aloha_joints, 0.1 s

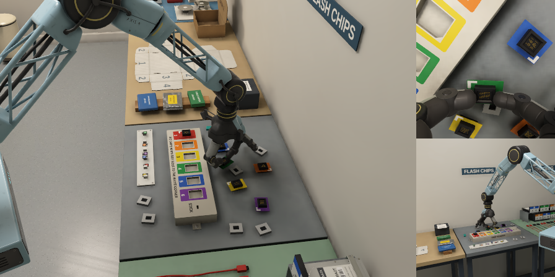R joints -10 46 -9 92 10 43 -18, 788 46 38, 0 0 -100, 97 26 0, 22, tips 0 -25 158, 30 114 165, 0 20 160, -30 115 165. Torso joints 513. Camera 258 -768 899, 39 68 -62, 87 -49 1
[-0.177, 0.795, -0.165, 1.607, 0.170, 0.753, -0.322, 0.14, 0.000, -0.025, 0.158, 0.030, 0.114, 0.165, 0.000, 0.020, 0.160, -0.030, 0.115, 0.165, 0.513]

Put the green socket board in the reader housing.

[-0.225, 0.719, -0.211, 1.686, 0.199, 0.757, -0.182, 0.05, 0.000, -0.022, 0.157, 0.030, 0.107, 0.169, 0.000, 0.016, 0.159, -0.030, 0.112, 0.167, 0.513]
